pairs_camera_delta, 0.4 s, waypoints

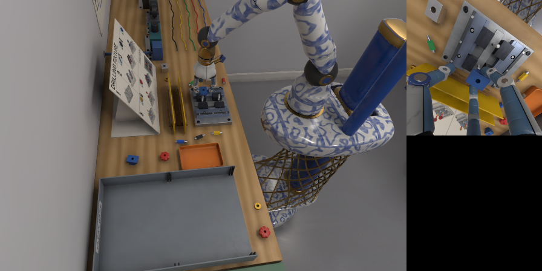R -2 -198 1163, -7 55 83, 15 83 -53, 47, tips 0 -48 147, 22 11 153, -19 9 152. Base. Camera 910, 7 -60 -79

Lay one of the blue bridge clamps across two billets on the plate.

position x=+0 y=+7 z=+8 rotation rx=+1.2 ry=-0.1 rz=-1.7 grip=-15 thumb thumb_x=+0 thumb_y=+0 thumb_z=+0 index index_x=-10 index_y=-2 index_z=-3 middle middle_x=+9 middle_y=-2 middle_z=-3
